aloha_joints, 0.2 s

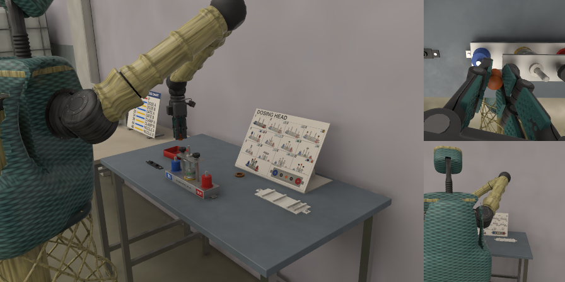R joints 133 35 39 122 -68 -56 105, 617 -155 214, 0 0 -100, -65 -76 0, 18. Torso joints 728. Base. Camera -678 -1042 668, 83 47 -30, 48 -88 -4
[2.323, 0.618, 0.683, 2.127, -1.191, -0.969, 1.825, 0.16, 0.728, 0.000, 0.000, 0.000]

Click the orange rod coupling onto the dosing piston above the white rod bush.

[2.387, 0.705, 0.636, 2.186, -1.208, -1.003, 1.786, 0.08, 0.728, 0.000, 0.000, 0.000]
